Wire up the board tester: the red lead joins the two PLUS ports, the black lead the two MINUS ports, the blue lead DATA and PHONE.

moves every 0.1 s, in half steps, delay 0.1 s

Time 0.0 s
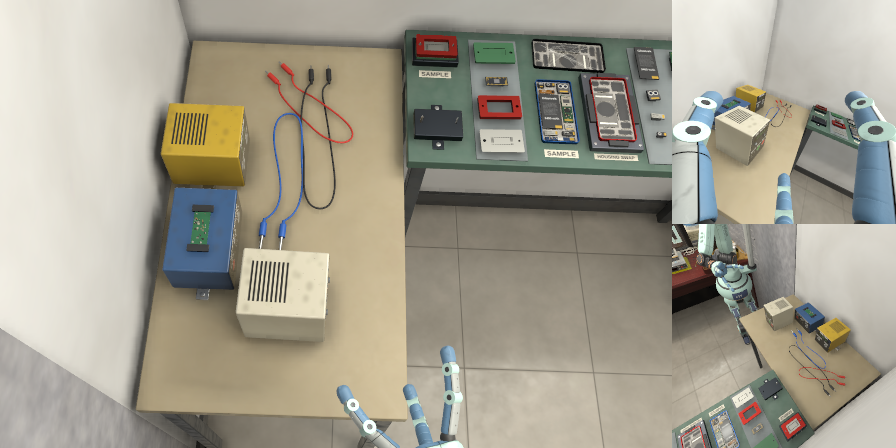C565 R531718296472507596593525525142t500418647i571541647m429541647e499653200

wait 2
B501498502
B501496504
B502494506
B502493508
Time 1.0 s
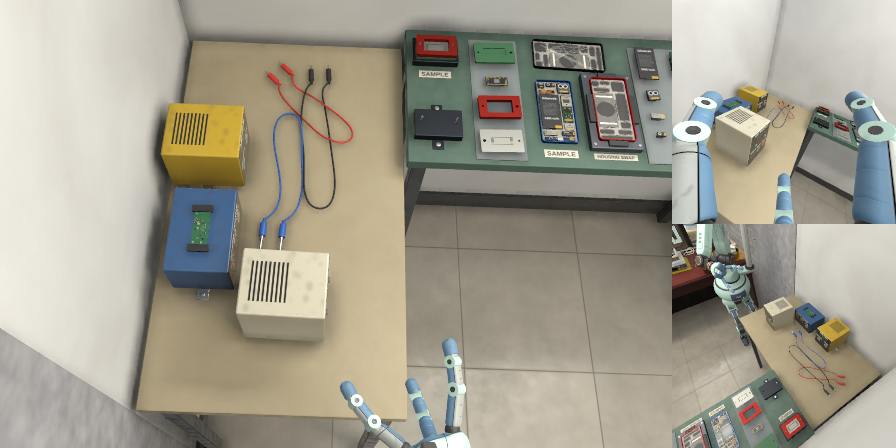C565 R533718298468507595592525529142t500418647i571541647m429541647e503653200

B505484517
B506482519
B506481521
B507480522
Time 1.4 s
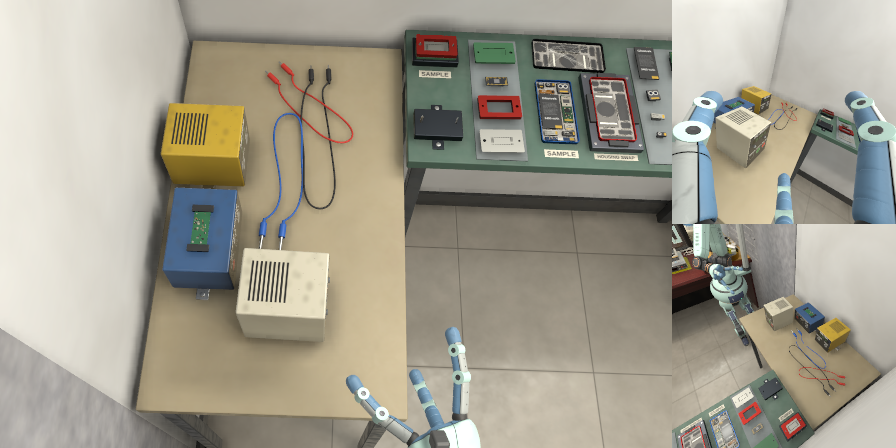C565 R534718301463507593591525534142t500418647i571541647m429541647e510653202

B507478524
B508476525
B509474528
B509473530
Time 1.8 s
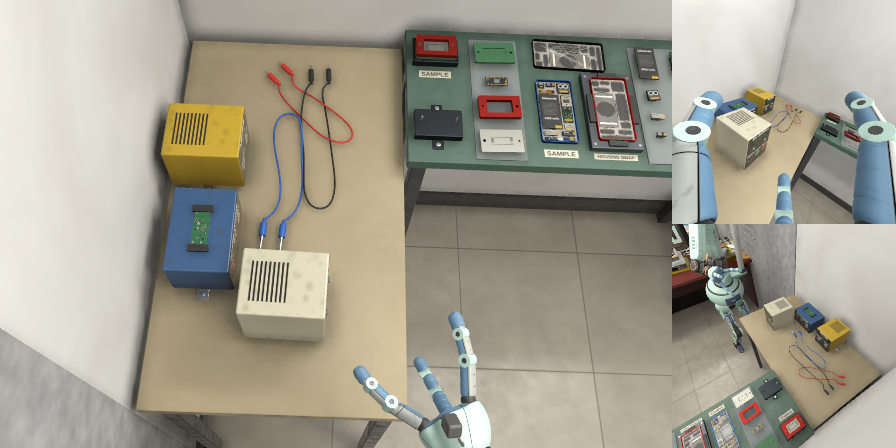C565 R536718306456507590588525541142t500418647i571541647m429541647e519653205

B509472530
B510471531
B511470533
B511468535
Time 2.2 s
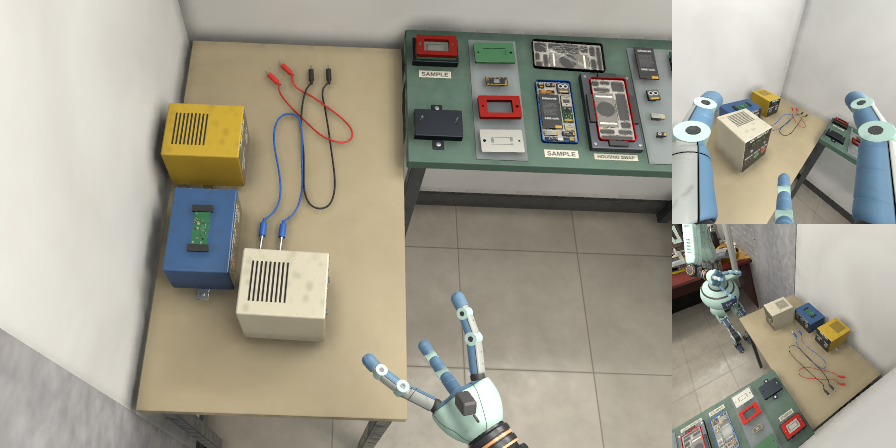C565 R539718312448507585584525549142t500418647i571541647m429541647e531653210

B511468536
B511467536
B512466537
B513464539
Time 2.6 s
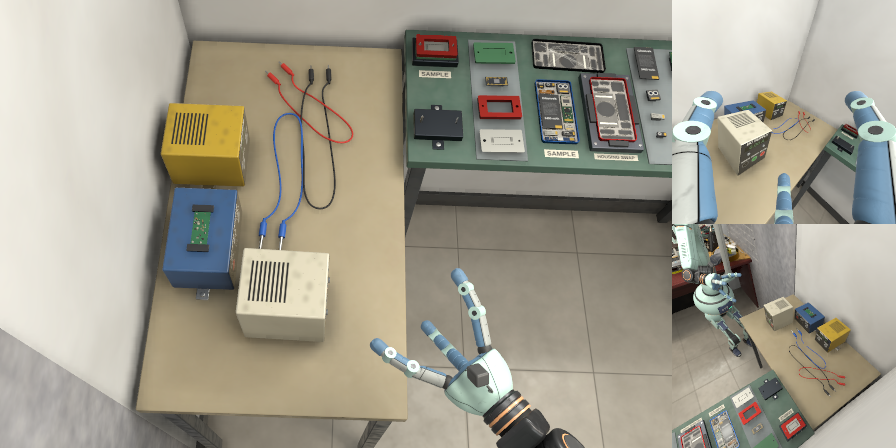C565 R540718319439507579578525557142t500418647i571541647m429541647e543653217

B513463541
B513462541
B513462541
B513462542
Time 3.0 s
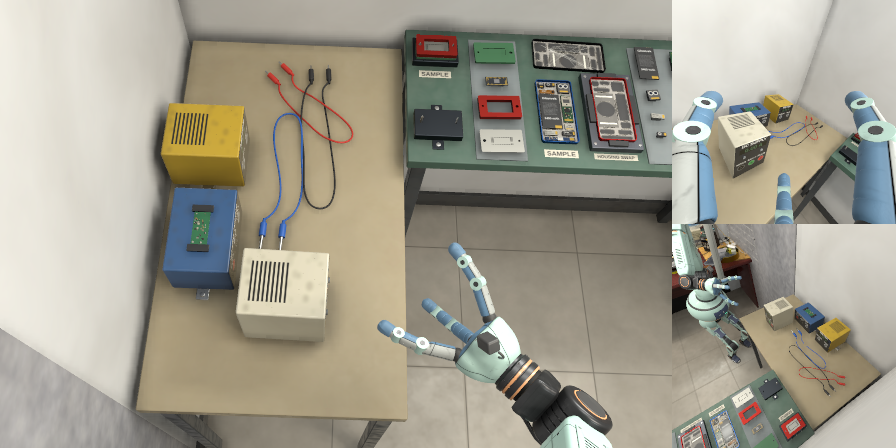C565 R541718327430507571570525567142t500418647i571541647m429541647e557653226

B513462542
B514461543
B514460543
B514461543
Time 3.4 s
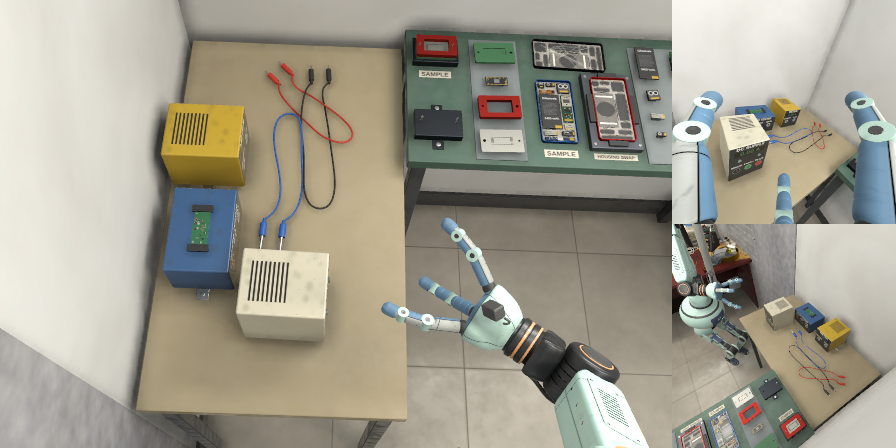C565 R541718336421507561561525575142t500418647i571541647m429541647e570653237

B514461543
B514461543
B514460544
B514460544
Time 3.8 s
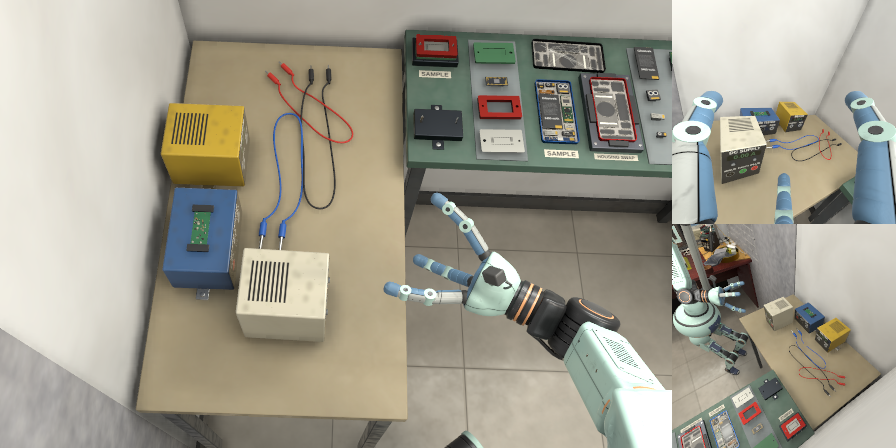C565 R540718345414507550550525583142t500418647i571541647m429541647e582653251

B514460544
B514460543
B514460544
B514460543
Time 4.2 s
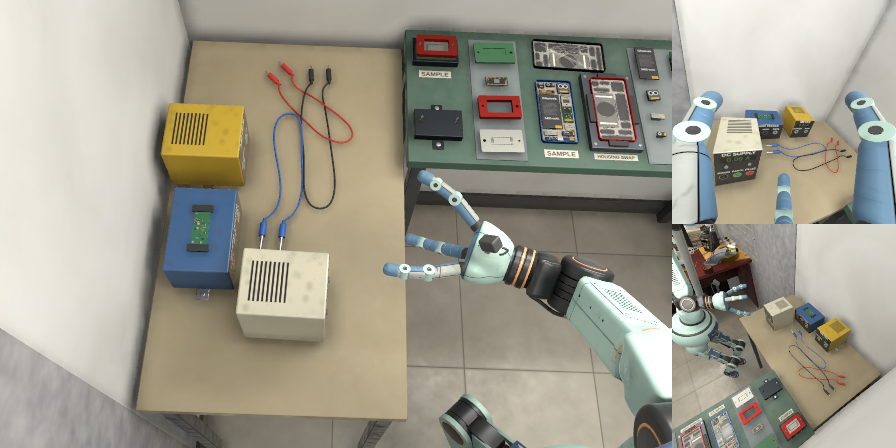C565 R537718353408507538539525589142t500418647i571541647m429541647e591653266

B514461542
B513462542
B513463541
B513463541
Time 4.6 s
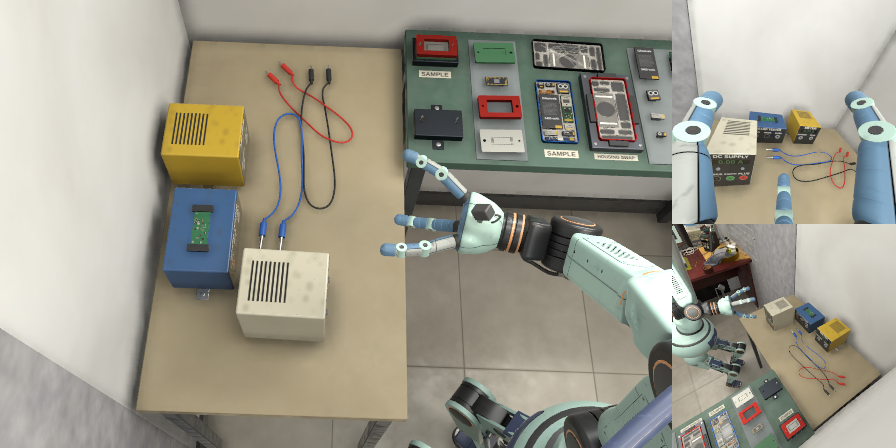C565 R534718362404507526527526593142t500418647i571541647m429541647e599653282

B513463540
B512464539
B512466537
B512467537
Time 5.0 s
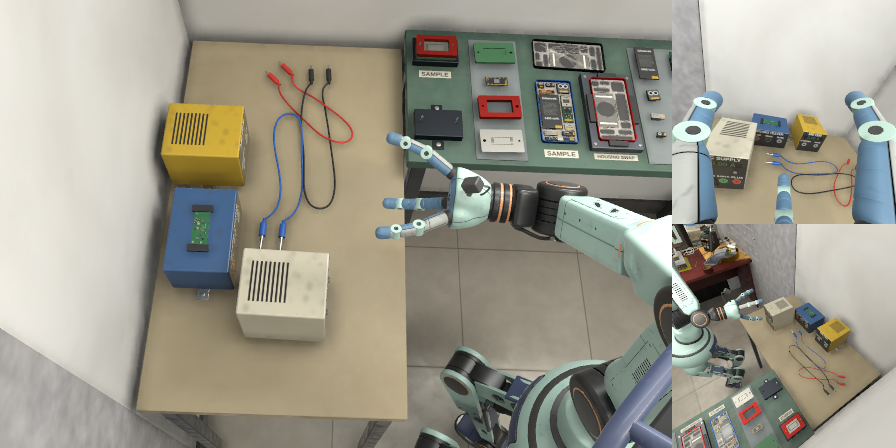C565 R530718369401507514516526595142t500418647i571541647m429541647e604653297

B511468535
B511468535
B510470533
B510471532
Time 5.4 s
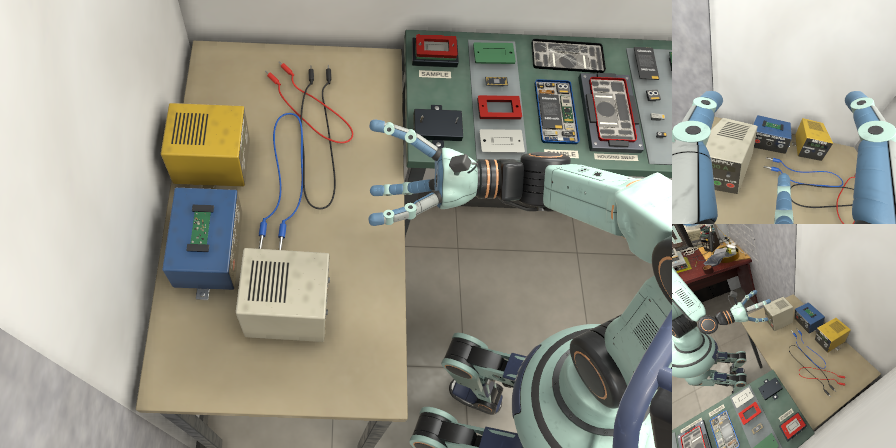C565 R526718374400507503505526597142t500418647i571541647m429541647e607653312

B509472530
B509473529
B508475527
B508477525
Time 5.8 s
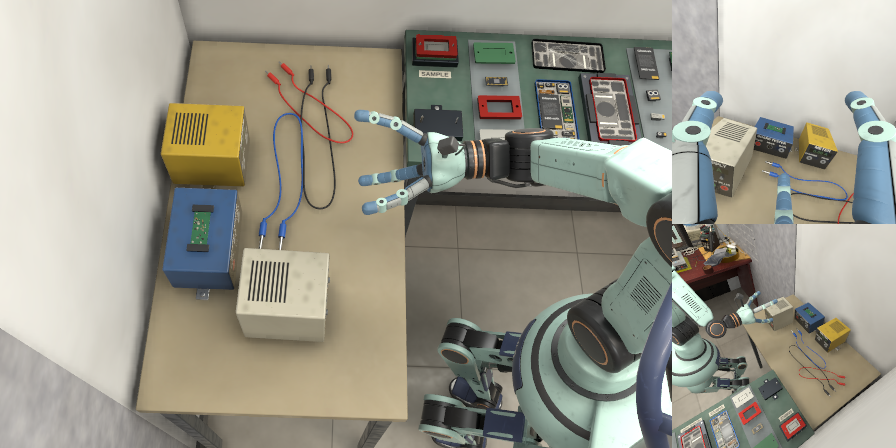C565 R522718379400507494496526597142t500418647i571541647m429541647e608653324

B507478524
B507480522
B506481521
B506482519
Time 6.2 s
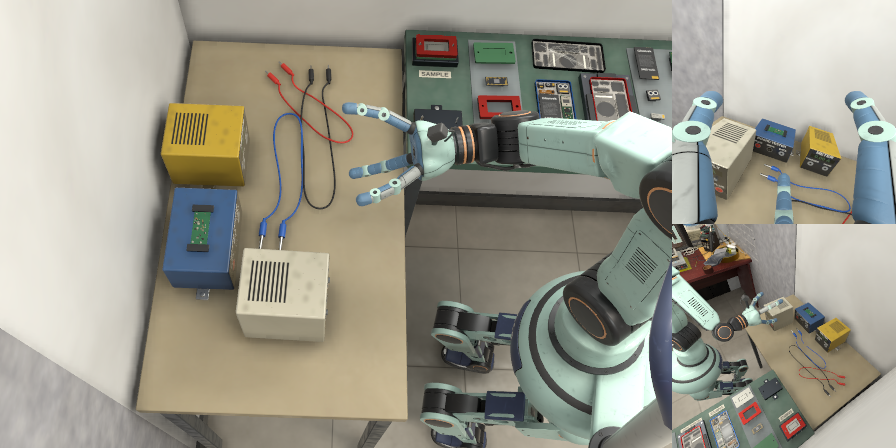C565 R518718382401507487489526596142t500418647i571541647m429541647e608653334

B505484517
B504486515
B504488514
B504490512
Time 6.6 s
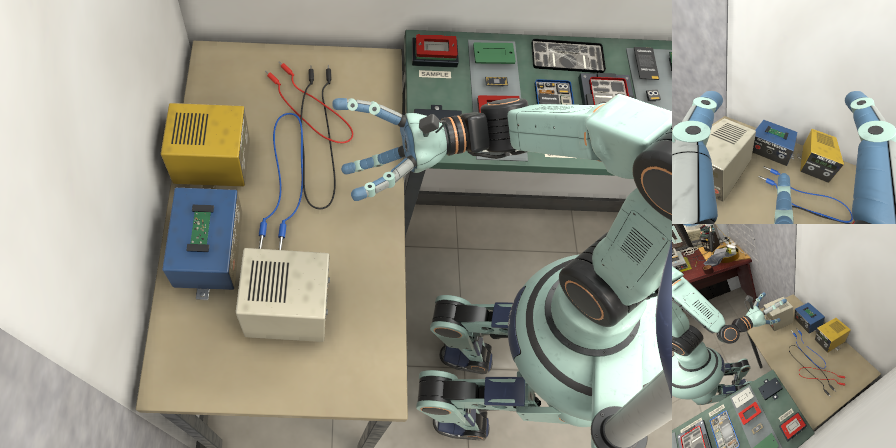C565 R515718384402507482484526595142t500418647i571541647m429541647e608653341

B503491510
B502493507
B501495505
B501496504
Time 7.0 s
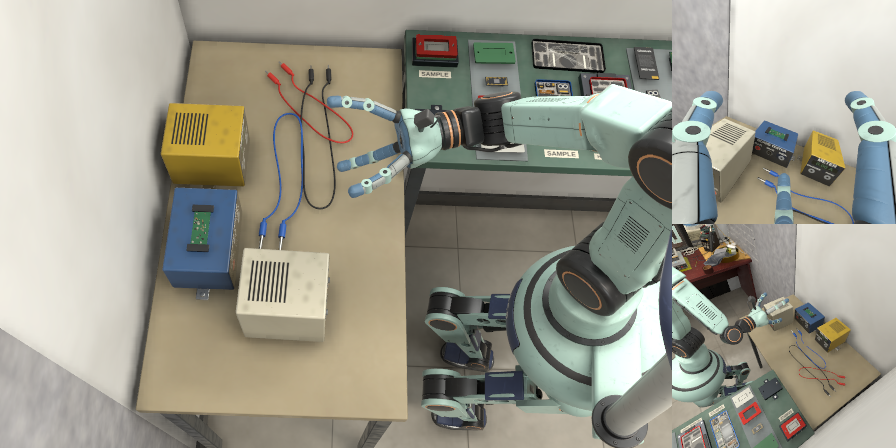C565 R514718386402507479482526595142t500418647i571541647m429541647e607653345

hold
B503496500
B509490500
B516481500
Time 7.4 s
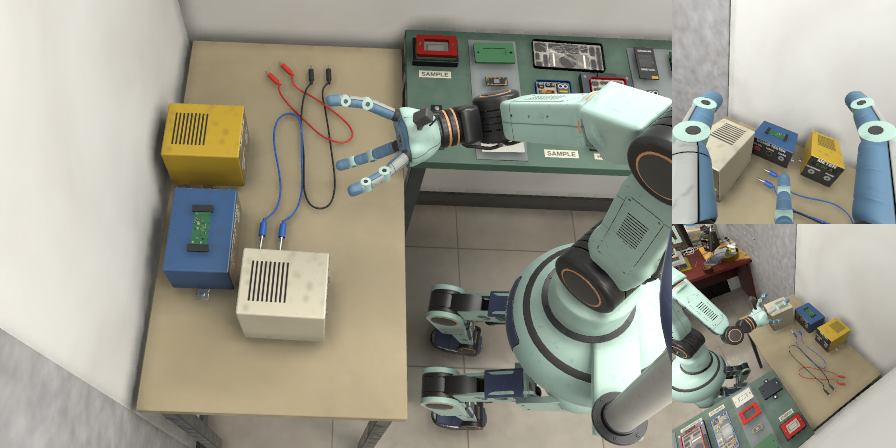C565 R513718386403507479481525595142t500418647i571541647m429541647e607653347

B521476500
B521476500
B517480501
B509489501
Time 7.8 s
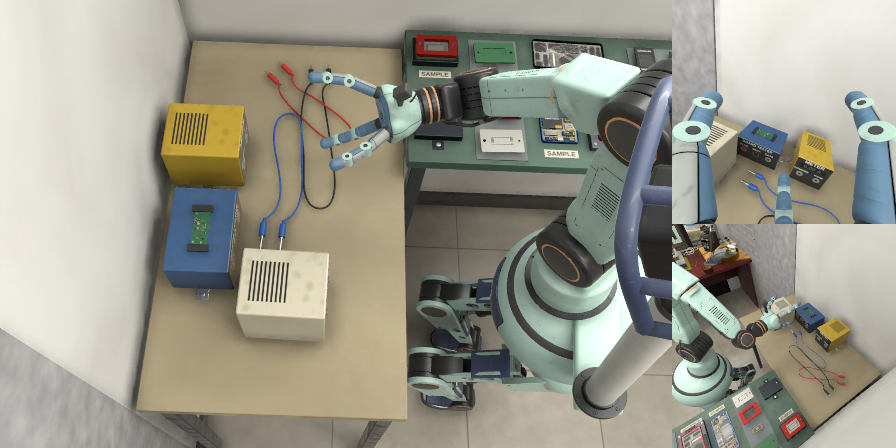C565 R506718398403507479481526595142t500418647i571541647m429541647e601653357

hold
hold
hold
hold
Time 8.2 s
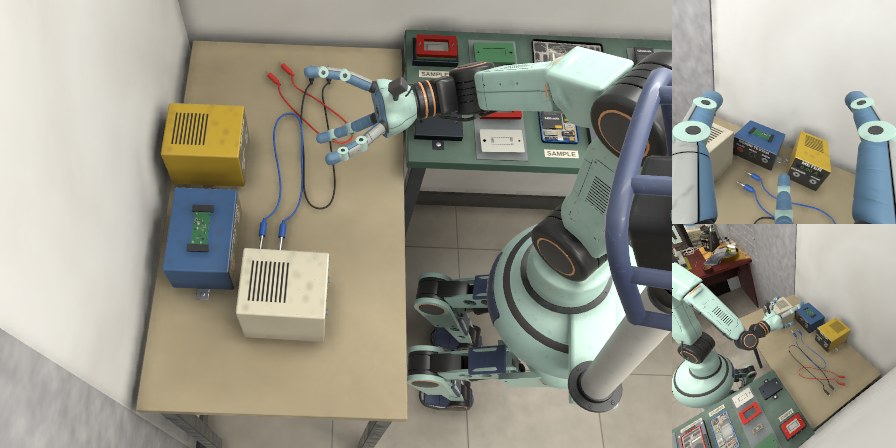C565 R505718399403507479481525595142t500418647i571541647m429541647e599653361

hold
hold
hold
Rt500498499i502501499m498501499
Rt500491495i508505495m492505495
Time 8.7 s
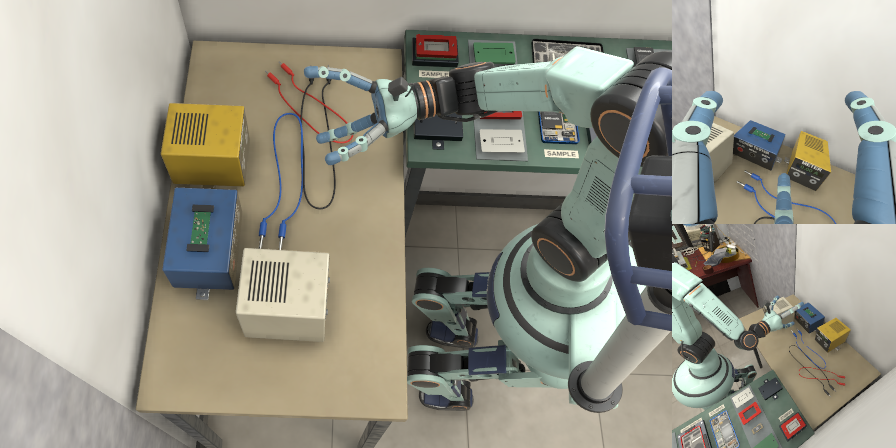C565 R505718399403507479481526595142t500418647i571541647m429541647e599653360

Rt500482488i517510489m483510489
Rt500477484i521512485m479512485
Rt500481485i518510486m482510486
hold
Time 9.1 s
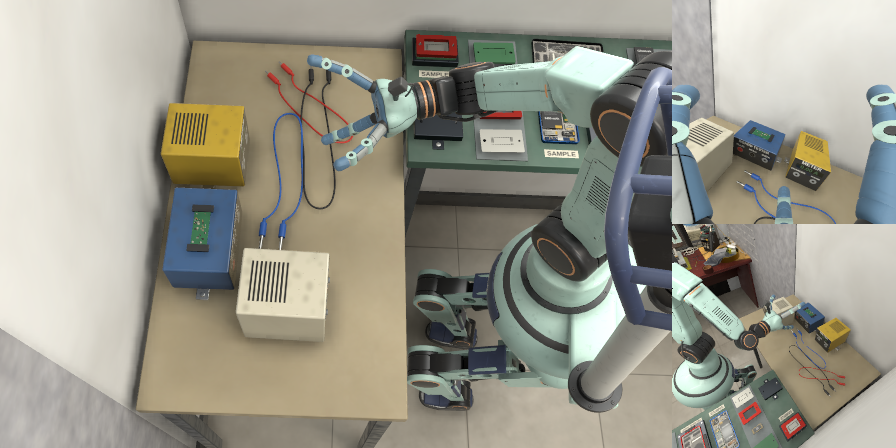C565 R505718399403507479481526595142t500398633i588551635m412551635e599653360

Rt500496496
hold
hold
R497502490496488488500t500512510i489494508m511494508
R493502483495478477500
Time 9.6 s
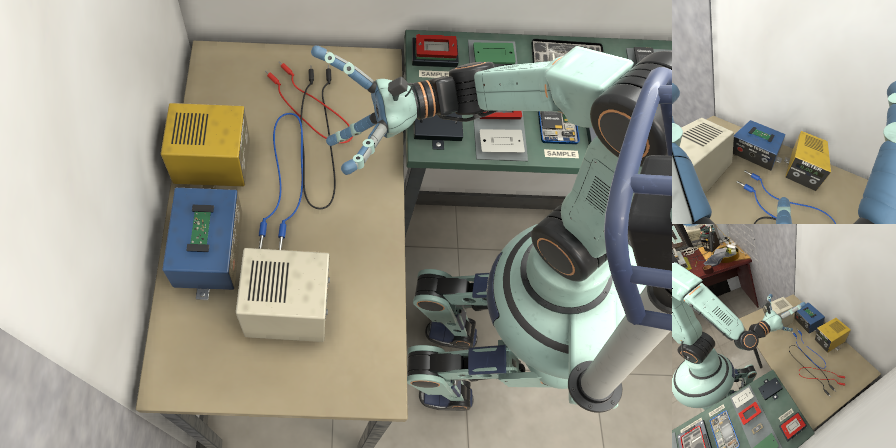C565 R505718399403507479481526595142t500391627i595555629m405555629e599653360

R491502481494474473500i490494507m510494507
R491502479496474472500t500507505i492496506m508496506
R489504477496474472500t500506504i494497504m506497504
R488504475498474472500t500502501i498499501m502499501
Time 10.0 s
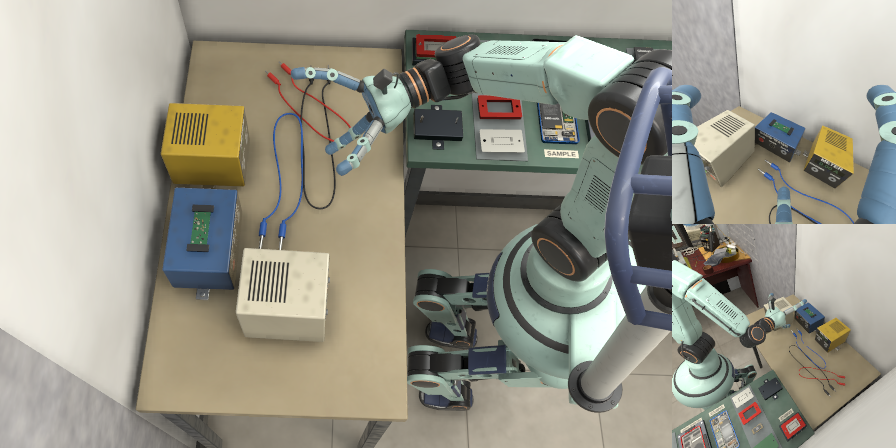C565 R504719395411524461470534589142t500403637i584548638m416548638e598653361

R490504475500476470500t500504502i494496503m506497503
R490504475502476469500t500500499i500499500m500499500
R488502473504478469500t500504502i495497503m505497503
R486502472506480469500t500507503i490495505m510494505
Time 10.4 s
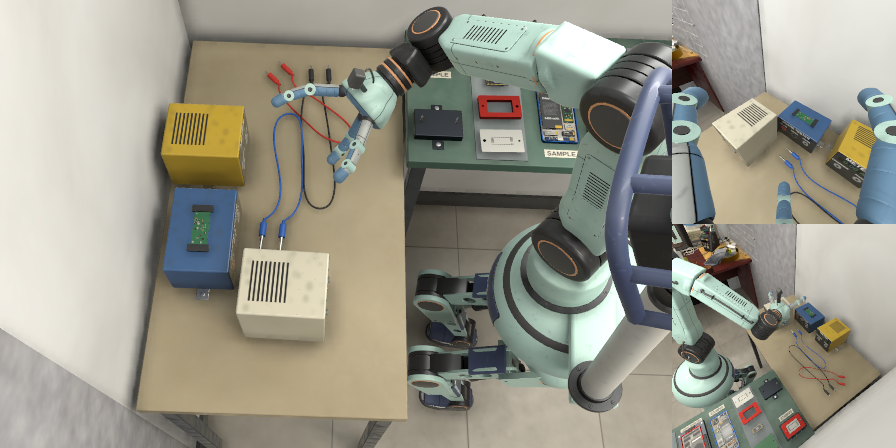C565 R502721389427541446463543582142t500408640i579545641m421546641e596653364

R486504470512480468500t500510505i486492507m514492507
R487504467516482469500t500508504i488493505m512493505
R487504465518484473500t500496499i507504497m493504497
R487506464521486475500t500492497i512507494m488507494
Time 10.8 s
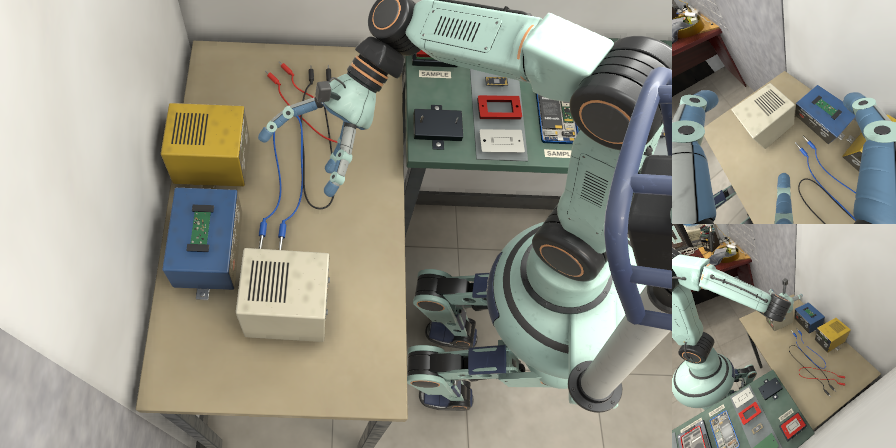C565 R499722382448561440462546580142t500416644i567539647m433539647e594654366

R484506460527488476500i512507494
R484506458529490480500
R486506456532492485500t500498499
R486506456535494491500
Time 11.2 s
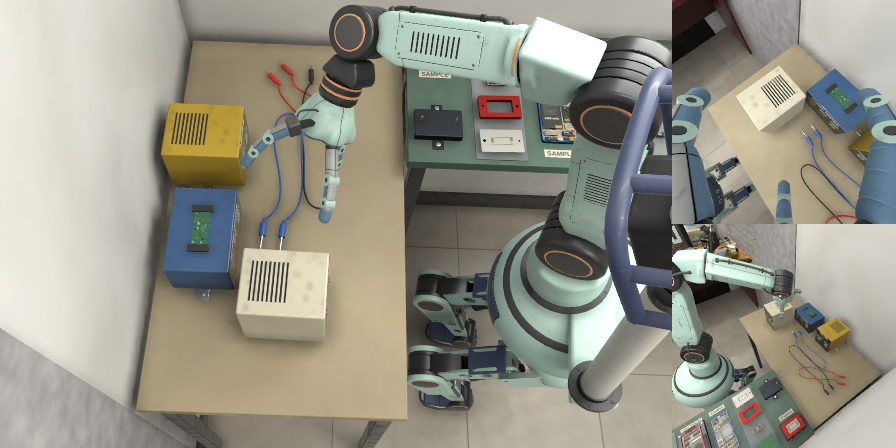C565 R496724373466580450462537585142t500409641i578545641m422545641e592654367

R485506452538496499500t500501500
R485508450537498507500t500501500
R487508449534500513500
R487510451531500518500
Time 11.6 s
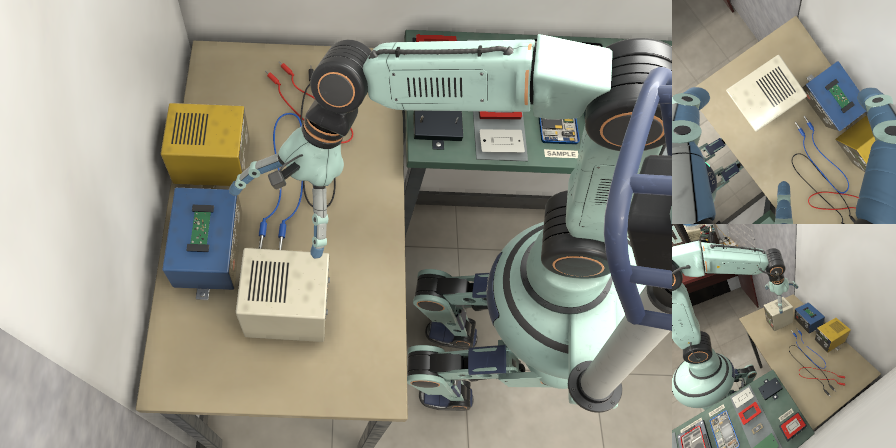C565 R493726364470592473460513591142t500408641i579546641m421545641e596653365

R487524451529498516500
R488536455525498507500
R490548469519498489500
R492554485510500472500
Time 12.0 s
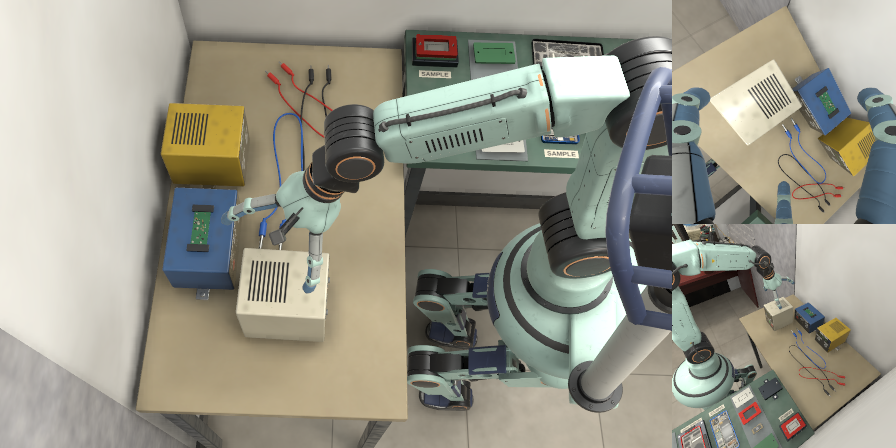C565 R490731354462592493459490591142t500409641i579546641m421545641e597653366

R493556495507500463500
R496554499505500461500
R498548500503500465500
R498540500504500469500
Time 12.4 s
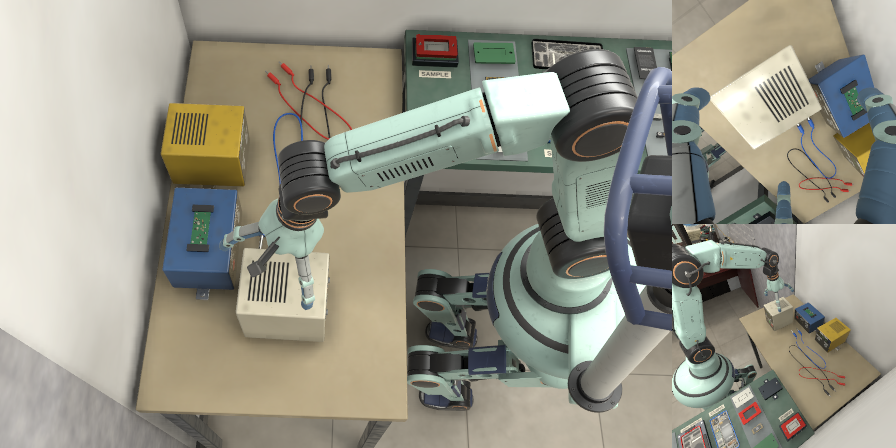C565 R489743352485599499457495590142t500409641i579546641m421545641e581657364

R498524500501500482500
hold
hold
hold
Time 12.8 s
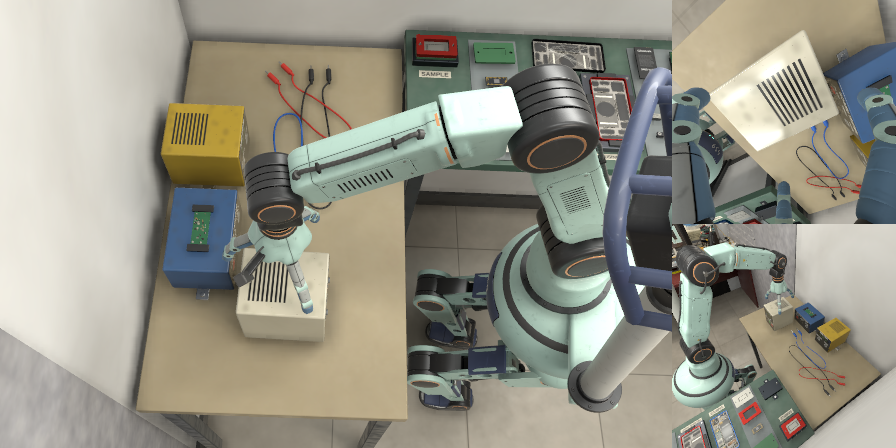C565 R489749352500600500456500590142t500409641i579546641m421545641e571661362

R497512490
R495526480
R495538477500498500500
R495546479
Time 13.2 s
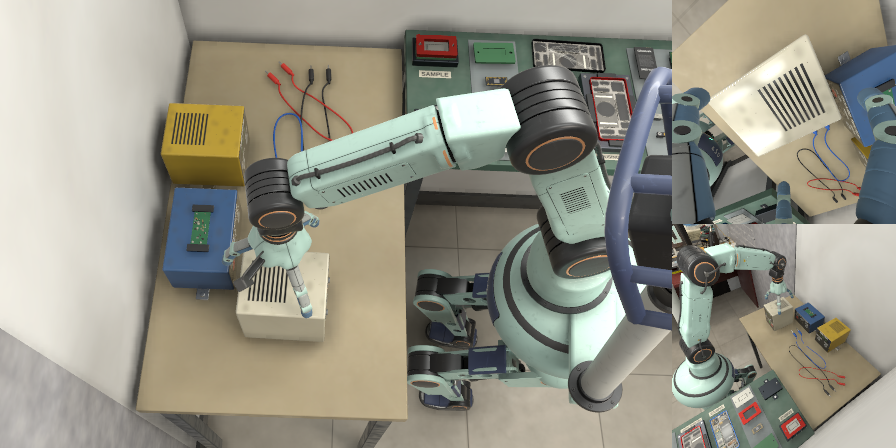C565 R489751350500600500456500590142t500409641i579546641m421545641e570662362

R498548484
R499544492
R500534498
R500526500
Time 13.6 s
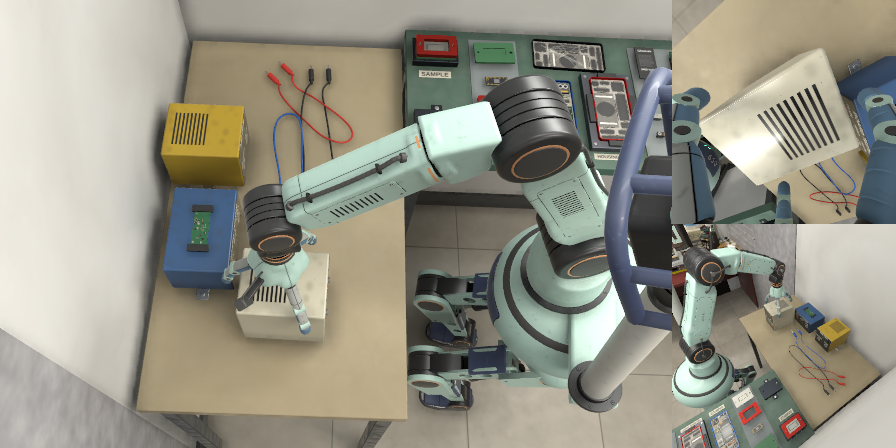C565 R488761347500600500456500590142t500409641i579546641m421545641e566664360

R500514500
R500504500
hold
Rt500511506i492495506m508495506
hold
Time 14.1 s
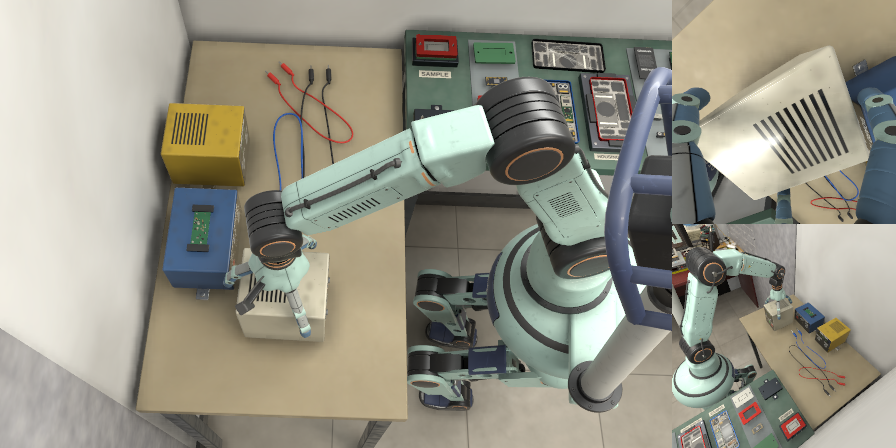C565 R488765347500600500456500590142t500409641i579546641m421545641e565665360

Rt500510505i491495505m509495505
Rt500506501i490494502m510494502
Rt500493497i501501500m509495501
Rt500499500i494496503m508495504
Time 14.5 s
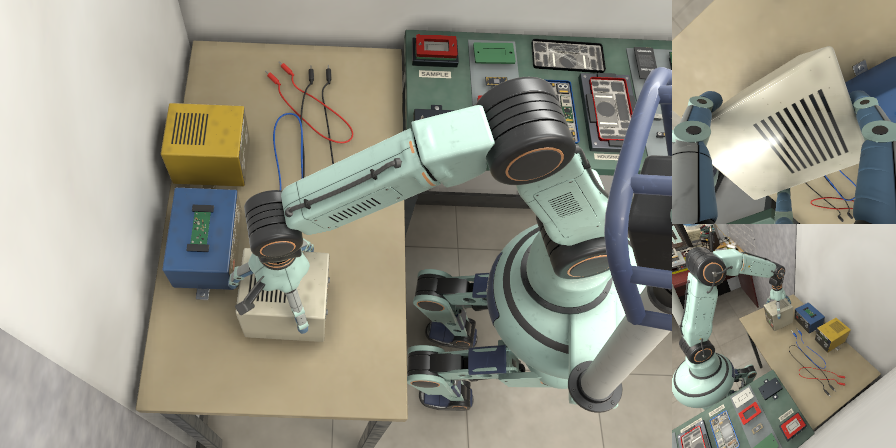C565 R488765347500600500456500590142t500419646i571541646m430540646e565665360

Rt500516505i474485507m524486506
Rt500534507i452473505m546474503
Rt500536505i448471501m552470498
Ri451473501m552470498
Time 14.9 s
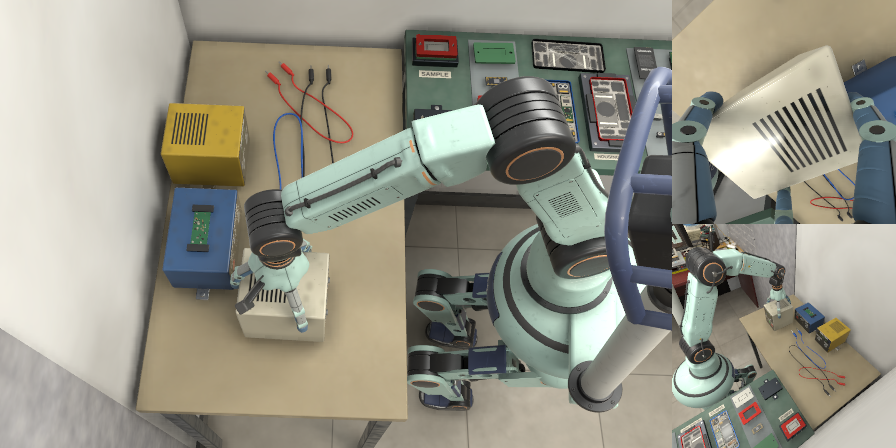C565 R488764347500600500456500590138t500420646i567538647m436537648e565665360

hold
Rm550469497
hold
R500498502
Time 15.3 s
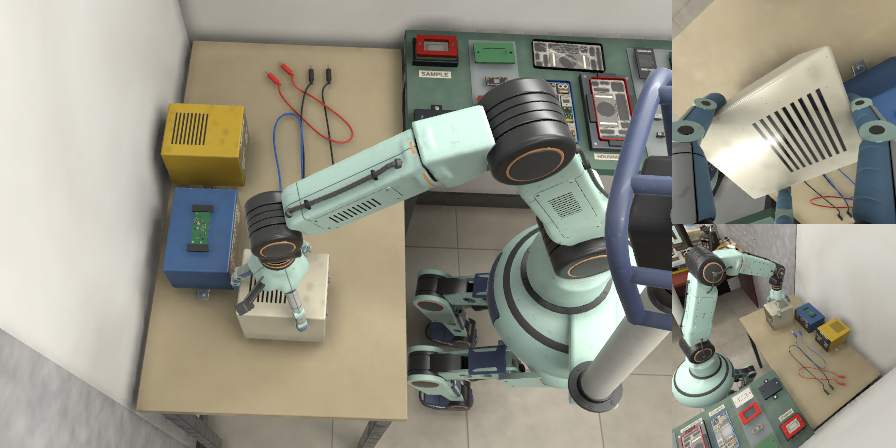C565 R488764347500600500456500590135t500422646i566537647m437537648e565665360

R500488502
R500484500i451476501m549469498
R503482495494500499500
R507482489492500499500
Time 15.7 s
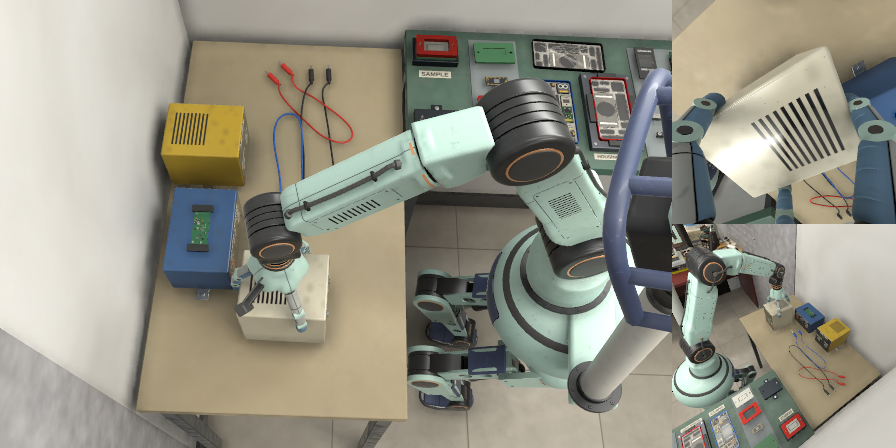C565 R488764346500600501456499590133t500422646i565536648m439537648e565665360

R508482483494500499500t500532505i452474500m548470498
R509484477
R510486472
R508486473
